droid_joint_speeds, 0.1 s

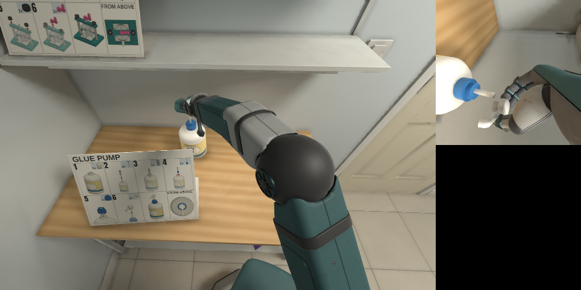R joints -60 39 79 6 -61, 451 644 275, 71 18 -68, -25 97 -1, 25, tips 16 25 124, 22 66 125, 5 64 125. Torso joints 581. Base. Head 34 50. Camera 4 216 779, 53 36 -77, 56 -83 0

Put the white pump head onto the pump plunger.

[-0.06, 0.05, -0.09, 0.04, 0.01, 0.89, 0.000, 0.000, 0.000, 0.000, 0.000, 0.000, 0.000, 0.000, 0.000, 0.000, 0.000, 0.000, 0.00, 0.00, 0.00]
